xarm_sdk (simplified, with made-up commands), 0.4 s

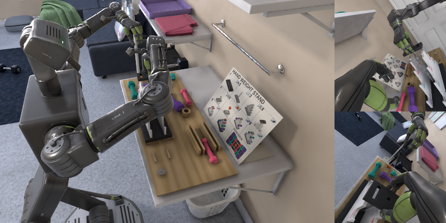R 400 242 323, -1 1 -100, 2 100 1, 45, tips 15 16 124, 24 76 126, 6 76 125, -10 43 56, -22 42 51. L 398 509 359, 21 -42 -88, -40 79 -47, 42, tips 15 -18 124, 24 -75 125, 6 -75 125, -10 -40 66, -21 -39 60. Base. Camera 196 -733 953, 22 72 -66, 96 -29 -1
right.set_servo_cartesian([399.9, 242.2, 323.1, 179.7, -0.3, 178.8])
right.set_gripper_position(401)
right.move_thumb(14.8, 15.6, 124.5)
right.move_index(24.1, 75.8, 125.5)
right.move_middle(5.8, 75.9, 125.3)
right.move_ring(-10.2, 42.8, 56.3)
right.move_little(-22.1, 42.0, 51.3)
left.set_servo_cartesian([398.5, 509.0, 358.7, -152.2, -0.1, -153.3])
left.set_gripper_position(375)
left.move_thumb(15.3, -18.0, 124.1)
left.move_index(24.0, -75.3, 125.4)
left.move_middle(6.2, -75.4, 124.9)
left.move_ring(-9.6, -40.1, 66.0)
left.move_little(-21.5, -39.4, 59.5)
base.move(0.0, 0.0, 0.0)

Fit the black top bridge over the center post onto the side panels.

right.set_servo_cartesian([398.3, 249.2, 323.4, 179.4, 0.3, 180.3])
right.set_gripper_position(272)
right.move_thumb(19.8, 61.3, 107.3)
right.move_index(21.6, 51.0, 118.6)
right.move_middle(5.1, 52.0, 116.4)
right.move_ring(-10.3, 43.0, 56.1)
right.move_little(-21.7, 42.1, 51.9)
left.set_servo_cartesian([398.4, 508.3, 359.1, -152.2, -0.1, -153.3])
left.set_gripper_position(372)
left.move_thumb(15.5, -17.7, 124.0)
left.move_index(24.0, -75.1, 125.3)
left.move_middle(6.3, -75.3, 124.8)
left.move_ring(-9.7, -40.1, 65.5)
left.move_little(-21.7, -39.5, 59.0)
